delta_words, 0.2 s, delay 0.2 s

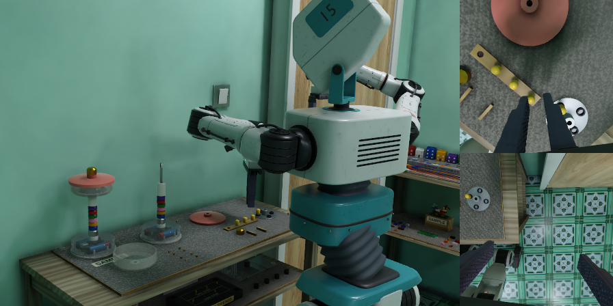R 358 305 1844, 0 100 0, 81 0 59, 128. L 91 546 1708, 0 100 1, -11 -1 99, 22. Base. Camera 621, 1 21 98, 100 -3 0

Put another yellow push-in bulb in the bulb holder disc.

R right 0 L left 41 up 4 near 62 cw 27 open 7 B500500500
